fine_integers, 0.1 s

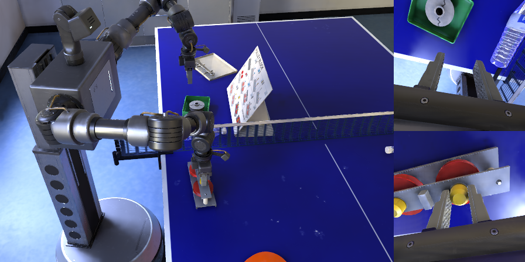R 527 -121 80, 0 0 -100, 28 -96 0, 26. L 399 380 232, 0 0 -100, 26 -96 0, 44. Camera 657 -1144 1160, -11 77 -63, 99 14 -1
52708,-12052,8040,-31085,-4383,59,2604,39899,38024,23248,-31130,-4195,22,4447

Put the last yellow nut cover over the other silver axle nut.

52714,-12044,7028,-31089,-4396,23,1796,39932,38016,23227,-31133,-4209,10,4447
